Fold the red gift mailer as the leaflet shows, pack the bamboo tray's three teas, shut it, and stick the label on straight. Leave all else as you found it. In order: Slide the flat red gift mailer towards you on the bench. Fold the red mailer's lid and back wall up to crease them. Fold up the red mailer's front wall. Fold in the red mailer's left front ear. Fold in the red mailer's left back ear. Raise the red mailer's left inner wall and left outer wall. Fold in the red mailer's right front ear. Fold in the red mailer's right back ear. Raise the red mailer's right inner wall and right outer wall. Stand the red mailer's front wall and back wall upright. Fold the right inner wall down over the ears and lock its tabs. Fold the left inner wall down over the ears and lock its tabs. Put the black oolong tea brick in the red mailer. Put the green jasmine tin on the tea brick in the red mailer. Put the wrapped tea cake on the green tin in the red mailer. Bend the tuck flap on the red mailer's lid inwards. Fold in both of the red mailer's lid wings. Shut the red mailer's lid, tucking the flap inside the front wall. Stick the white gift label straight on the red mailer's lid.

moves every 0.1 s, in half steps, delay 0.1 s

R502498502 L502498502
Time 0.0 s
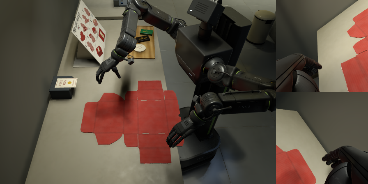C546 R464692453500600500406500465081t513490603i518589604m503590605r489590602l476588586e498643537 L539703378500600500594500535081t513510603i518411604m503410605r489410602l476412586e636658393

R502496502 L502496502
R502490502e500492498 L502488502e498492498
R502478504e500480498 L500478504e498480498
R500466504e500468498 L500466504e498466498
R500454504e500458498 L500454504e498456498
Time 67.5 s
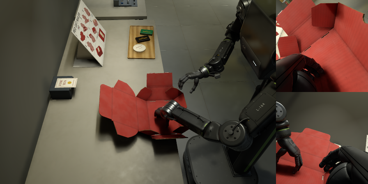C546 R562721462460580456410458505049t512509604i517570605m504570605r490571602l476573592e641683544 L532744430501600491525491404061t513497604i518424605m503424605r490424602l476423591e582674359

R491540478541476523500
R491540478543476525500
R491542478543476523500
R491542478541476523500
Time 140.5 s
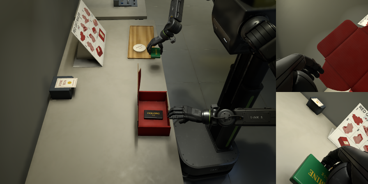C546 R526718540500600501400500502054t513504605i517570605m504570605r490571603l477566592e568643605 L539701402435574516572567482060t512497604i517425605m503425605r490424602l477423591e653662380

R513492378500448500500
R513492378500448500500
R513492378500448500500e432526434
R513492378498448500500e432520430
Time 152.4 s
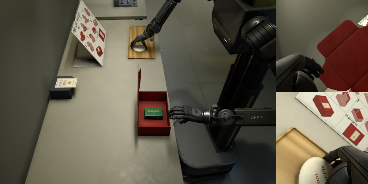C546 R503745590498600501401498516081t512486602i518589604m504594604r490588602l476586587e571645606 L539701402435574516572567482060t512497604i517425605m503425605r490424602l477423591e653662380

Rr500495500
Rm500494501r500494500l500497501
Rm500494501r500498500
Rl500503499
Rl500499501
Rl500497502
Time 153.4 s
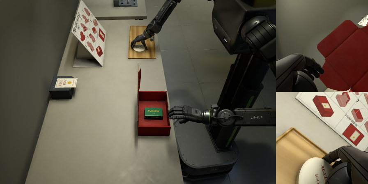C546 R503745590497600501401497516081t512485601i518588604m504592604r489584602l477582589e571645606 L539701402435574516572567482060t512497604i517425605m503425605r490424602l477423591e653662380

Rt501512504i500497501m500497501
Ri500496501
Rt501509503
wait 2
R502494500
R502476500500498500500
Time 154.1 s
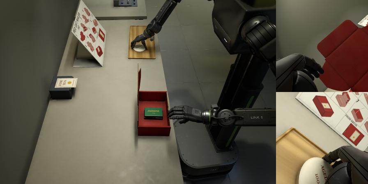C546 R503745590498600501401497516081t512486602i518588604m504590604r489585603l477585588e571645606 L539701402435574516572567482060t512497604i517425605m503425605r490424602l477423591e653662380

R502438498500488500500
R504400490500476500500
R511386464500466500500t500509503i499497501m500498501l500498501
R520396433498460500500t500508502i500499500m500497501l500497501
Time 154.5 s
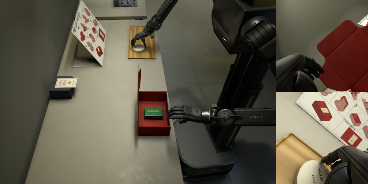C546 R503738590498600501401498512079t513494605i518582606m504589605r489585603l477585588e574640609 L538701402435574516572567482060t512497604i517425605m503425605r490424602l477423591e653662380

R529424401498458500500t500508501i500499500
R529452399498464500500t500500499i500501499m500496500r500496500l500502499
R522476427500476500500i500500499l500502499
R511490462t499497498i500499499m500497499r500496500l500503499
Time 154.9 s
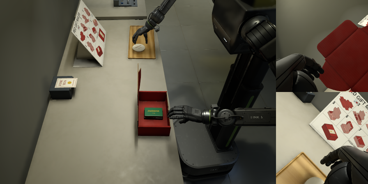C546 R506724577497600500400497490068t513502606i518581606m504585606r489584603l477582588e579633612 L539701402435574516572567482060t512497604i517425605m503425605r490424602l477423591e653662380

Rt499501499i500498499m500496499r500496500l500502499
Rt500503500i500497500m500496500
Rt500505500i500496500m500495500r500496500l500498501
Rt500505500i500495500m500495500r500496500l500495502
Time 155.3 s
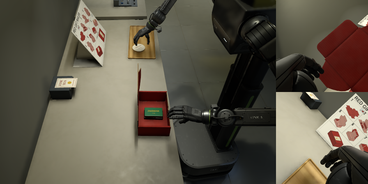C546 R507723573498600500401498485066t512501604i518579605m504581605r489579603l477585588e579633612 L539701402435574516572567482060t512497604i517425605m503425605r490424602l477423591e653662380

Rt500504500i500496500m500495500r500496500l500495502
Rt500504500i500496500m500495500r500496500l500495502
Rt500504500i500495500m500495500r500496500l499494501
Rt500504500m500495500r500496500l499495501
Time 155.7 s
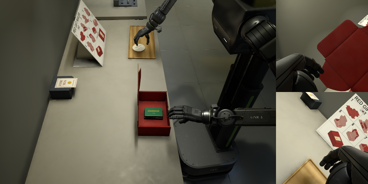C546 R507723573498600500401498485055t513506605i518573605m504574605r490574603l478576591e579633612 L539701402435574516572567482060t512497604i517425605m503425605r490424602l477423591e653662380

Rt500504500i500495500m500495500r500495500l499497500
Rt500504500i500495500m500495500r500495500l499500499
Rt500504500i500495500m500495500r500495500l499502498
Rt500504500i500495500m500495500r500495500
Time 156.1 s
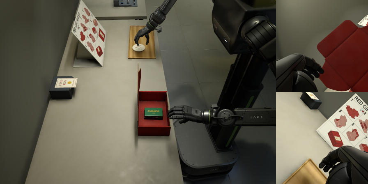C546 R507723573498600500401498485046t513510605i517568605m504569605r490569603l477569593e579633612 L539701402435574516572567482060t512497604i517425605m503425605r490424602l477423591e653662380

Rt500504500i500495500m500495500r500495500
Rt500504500i500495500m500495500r500494500l500497499
Rt500504500i500495500m500495500r500494500l500494500
Rt500504500i500495500m500495500r500494500l500494500
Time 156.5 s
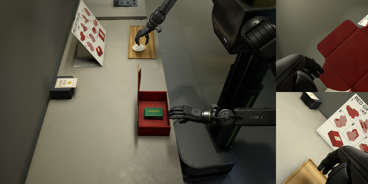C546 R507723573498600500401498485034t513515605i517561605m504562605r490562603l477570591e579633612 L539701402435574516572567482060t512497604i517425605m503425605r490424602l477423591e653662380

Rt500504500i500495500m500495500r500494500l500494500
Rt500504500i500494500m499495500r500494500l500494500
Rt500505500i500494500m499495500r500494500l500494500
Rt500505500i500494500m500495500r500494499l500495500
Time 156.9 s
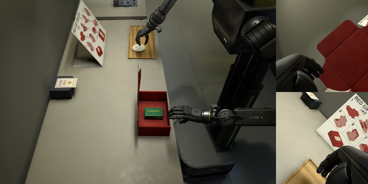C546 R507723573498600500401498485024t513519605i517556605m504557605r490555603l477563591e579633612 L539701402435574516572567482060t512497604i517425605m503425605r490424602l477423591e653662380

Rt500505500i500494500m500495500r500494499l500495500
Rt500505500i500494500m500495500r500494500l500495500
Rt500505500i500494500m500495500l500495500
Rt500505500i500494500m500495500r500495500l500495500
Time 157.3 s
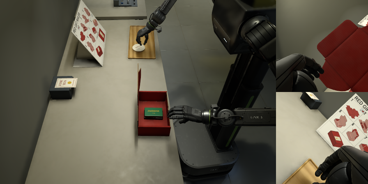C546 R507723573498600500401498485010t513526605i517547606m503550605r490547602l477555591e579633612 L539701402435574516572567482060t512497604i517425605m503425605r490424602l477423591e653662380

Rt500505500m500495500l500495500
Rt500496500i500509500m500507500r500508500l500504500
Rt500489500i500516501m500514501r500515501l499510500
Rt500485500i500519500m500518501r500518500l500512501
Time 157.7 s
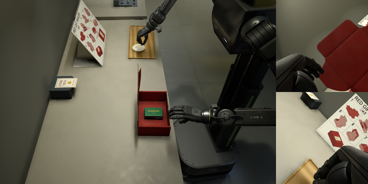C546 R507723573498600500401498485002t513530605i517543606m503546605r489544602l477551592e579633612 L539701402435574516572567482060t512497604i517425605m503425605r490424602l477423591e653662380

Rt500482500i500520500m500517500r500516500l500516500
Rt500482500i500515500m500517499r500517500l500518499
Rt500484500i500519499m500518499r500520500l500518497
Rt500484500i500519499m500515501r500521500l500515495
